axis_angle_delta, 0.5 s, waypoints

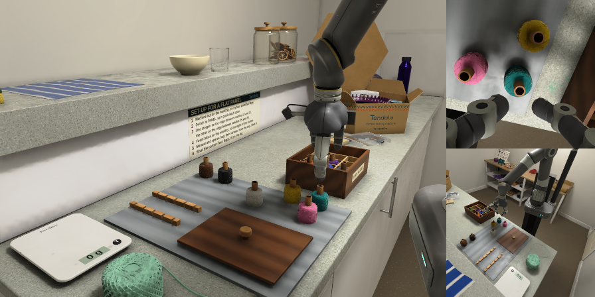R 336 -272 124, 0 -9 -100, -1 -100 9, 24, tips 0 -25 176, 30 125 157, 0 23 178, -30 125 157. Base. Camera 285 567 442, 33 -89 -31, -94 -35 -1

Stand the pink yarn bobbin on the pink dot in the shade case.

position: 1.9 7.1 -0.6; rotation: 0.99 0.13 0.08 0.4; gripper: 2.4; thumb: 0.0 0.0 0.0; middle: 0.0 -0.1 0.0; ring: 0.0 0.0 0.1
base: 0.0 0.0 0.0
